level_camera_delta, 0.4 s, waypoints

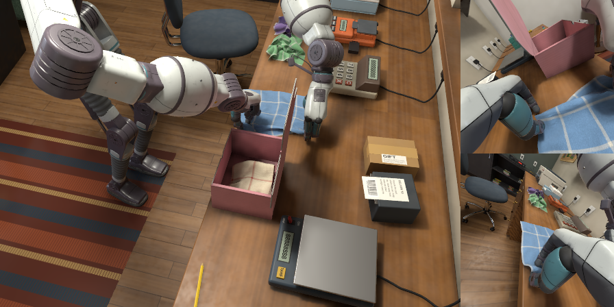R 50 972 992, 1 100 1, 62 -1 78, 9, tips 24 36 153, 23 78 155, 9 54 93. L 251 972 952, -3 100 2, 7 -1 100, 10, tips 21 -36 153, 23 -78 154, 9 -54 93. Base. Camera 1743, 0 75 66, 100 0 0

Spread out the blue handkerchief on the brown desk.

R496501496500500500516t498487500i499509500m500500500 L500501495500500500509t500506500i499492500m499500500 B500500500
